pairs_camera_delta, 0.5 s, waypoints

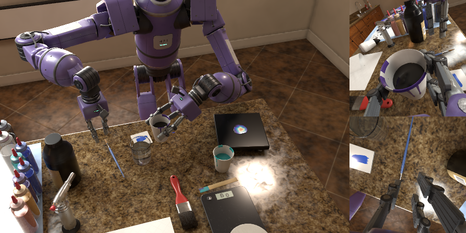R -289 57 1327, 3 74 68, -88 33 -33, 32. L -60 48 1262, -76 65 1, -43 -51 74, 63. Camera 1042, -3 -74 -67

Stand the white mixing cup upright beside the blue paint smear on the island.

R: position x=+0 y=+0 z=+0 rotation rx=-0.1 ry=+0.0 rz=+0.0 | L: position x=+57 y=-48 z=+80 rotation rx=+0.3 ry=+3.2 rz=+2.9 grip=-1
